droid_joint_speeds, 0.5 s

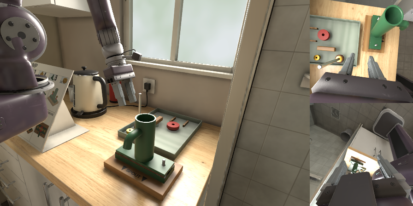R joints 4 7 -6 133 34 51 26, 342 -112 323, 3 43 -90, -80 -53 -28, 94. L joints 92 6 37 116 -134 -32 -139, 135 462 176, 38 -3 -92, -9 -100 0, 41. Torso joints 861. Base. Camera 493 44 375, -47 81 -35, 85 52 6

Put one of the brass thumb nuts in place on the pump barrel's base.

[0.00, 0.01, 0.00, 0.00, 0.00, 0.00, 0.00, 0.00, 0.34, 0.52, 0.13, -0.50, 0.04, 0.12, -0.21, 0.57, 0.000, 0.000, 0.000, 0.000]
